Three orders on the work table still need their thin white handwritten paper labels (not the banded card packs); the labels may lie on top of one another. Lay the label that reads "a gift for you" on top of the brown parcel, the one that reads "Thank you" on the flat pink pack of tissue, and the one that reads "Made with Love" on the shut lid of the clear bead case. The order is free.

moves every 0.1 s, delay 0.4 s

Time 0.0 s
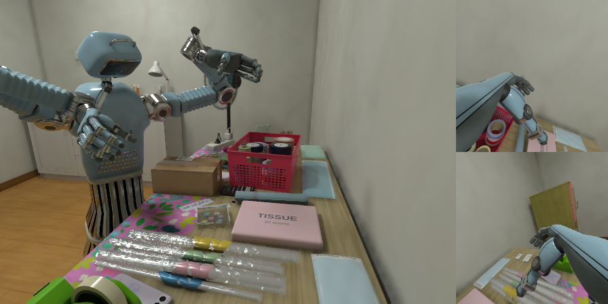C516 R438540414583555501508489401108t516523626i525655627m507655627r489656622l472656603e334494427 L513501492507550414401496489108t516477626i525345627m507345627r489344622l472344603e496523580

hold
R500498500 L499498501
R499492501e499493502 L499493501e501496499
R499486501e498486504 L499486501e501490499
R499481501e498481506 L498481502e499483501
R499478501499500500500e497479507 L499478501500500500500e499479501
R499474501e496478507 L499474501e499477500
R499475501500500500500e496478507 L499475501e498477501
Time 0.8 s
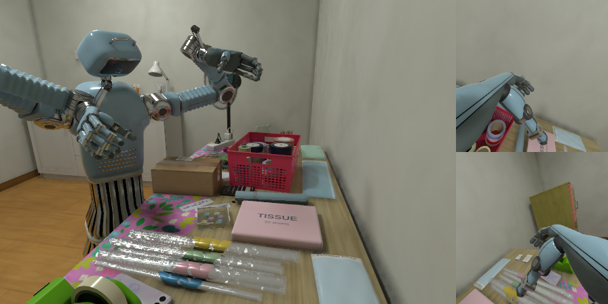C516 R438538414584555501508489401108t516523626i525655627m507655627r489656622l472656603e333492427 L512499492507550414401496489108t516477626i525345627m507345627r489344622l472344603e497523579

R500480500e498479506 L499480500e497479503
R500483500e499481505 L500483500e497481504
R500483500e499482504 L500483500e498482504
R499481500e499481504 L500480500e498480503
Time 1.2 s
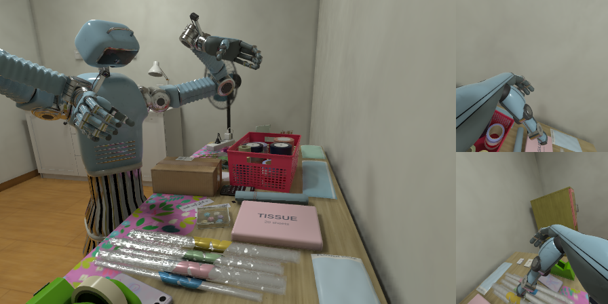C516 R438528414584555500508488401108t516523626i525655627m507655627r489656622l472656603e332484430 L512488492507550414401496489108t516477626i525345627m507345627r489344622l472344603e496514579

R499479500e499479505 L500478500e497478504
R499480500e499479505 L500480500e497478504
R500480500e500479505 L499481500e497479504
R500480500e499479505 L500480500e497479503
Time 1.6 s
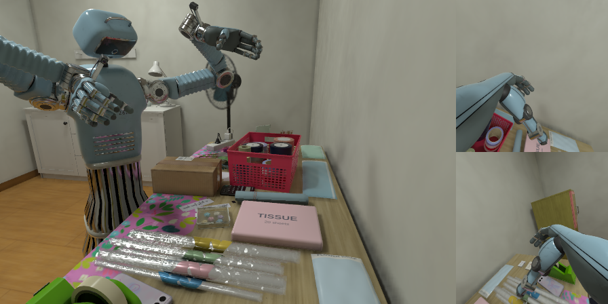C516 R438518414584555501508488401108t516523626i525655627m507655627r489656622l472656603e331473433 L512479492507550414401496489108t516477626i525345627m507345627r489344622l472344603e495502581

R500482500e499481504 L500481500e498480503
R500482500e499482503 L500482500e498480503
R500482500e499483502 L500482500e498480503
R500481500e498485501 L500481500e498479503
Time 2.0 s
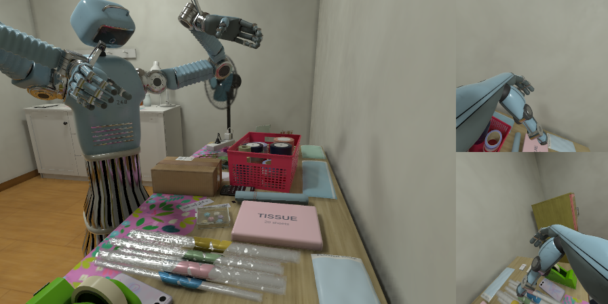C516 R438510414584555501508488401108t516523626i525655627m507655627r489656622l472656603e330463436 L512470492507550414401496489108t516477626i525345627m507345627r489344622l472344603e494492582

R500481499e497487500 L500481500e498479502
R500483499e497489499 L500482499e499480501
R500484500e498490498 L500484499e500482501
R500487500e499489498 L500487499e500484501
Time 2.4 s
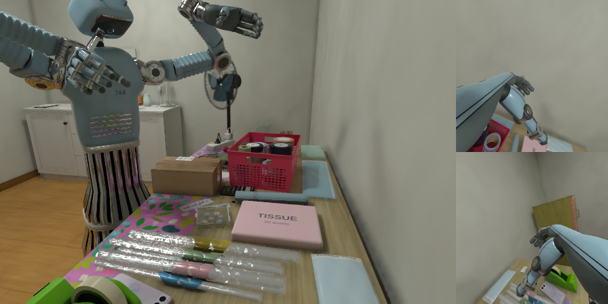C516 R438502414584555501508488401108t516523626i525655627m507655627r489656622l472656603e330456437 L512462492507550414401496489108t516477626i525345627m507345627r489344622l472344603e493483584

R500492500501500500500e500492498 L500492500e501491499
R500498499 L500497500e502499498
Le501501498
hold
